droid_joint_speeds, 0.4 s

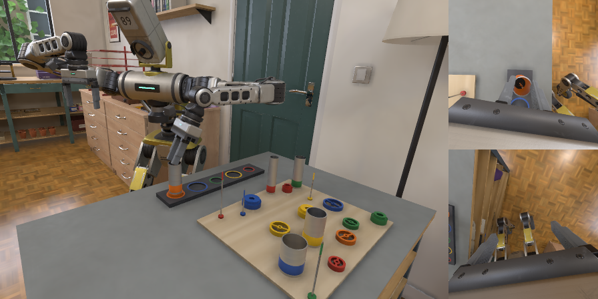R joints 117 45 -86 123 -61 98 -99, 309 -140 264, 0 0 -100, 0 -100 0, 110. L joints 116 83 -116 129 -89 62 3, 385 261 139, 33 -30 -89, -67 -74 -1, 32. Torso joints 312. Base. Camera 1043 619 427, -91 -27 -32, -30 95 4

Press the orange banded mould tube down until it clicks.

[0.01, 0.02, 0.01, 0.03, 0.01, 0.00, 0.01, 0.00, 0.13, 0.02, 0.17, 0.02, 0.18, 0.22, 0.00, 0.71, 0.002, 0.000, 0.000, 0.000]
